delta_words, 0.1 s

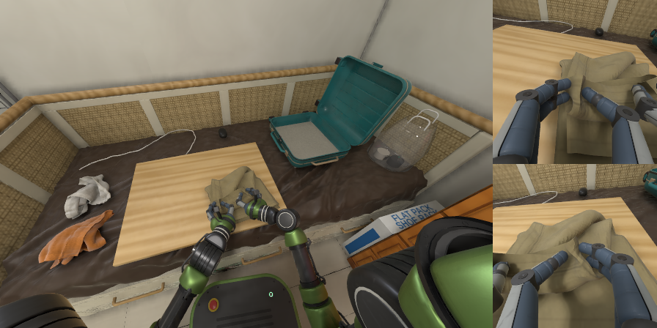R -4 639 395, -38 41 83, 92 3 40, 21, tips 0 -19 145, 12 14 146, -12 24 146. L -118 638 335, -30 41 86, 94 -2 34, 16, tips 0 19 144, 12 -14 146, -12 -15 146. Base. Head -8 48. Camera 720, 0 74 67, 100 0 0

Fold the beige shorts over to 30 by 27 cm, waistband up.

R open 21t500489501i500514500m500504501 L right 0 open 27t500511501i500485500m500485501 B500500500 E500500
